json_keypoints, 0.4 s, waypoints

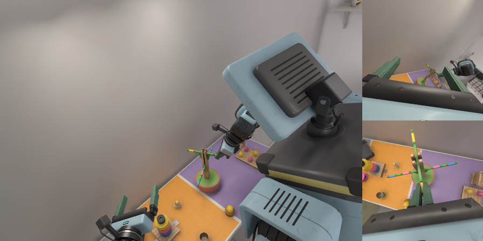R 444 25 234, 47 19 -86, 43 -90 4, 5. L 428 420 397, 70 -71 -7, -65 -68 34, 110. Base. Camera -16 535 951, 65 -49 -58, -68 -72 -16
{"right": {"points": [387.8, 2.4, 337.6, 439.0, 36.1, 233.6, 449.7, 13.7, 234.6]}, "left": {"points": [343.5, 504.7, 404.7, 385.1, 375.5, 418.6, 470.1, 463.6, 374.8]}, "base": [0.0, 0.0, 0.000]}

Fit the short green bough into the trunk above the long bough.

{"right": {"points": [387.7, 2.4, 328.7, 435.0, 44.2, 224.4, 453.4, 5.6, 226.1]}, "base": [-0.1, -0.1, 0.000]}
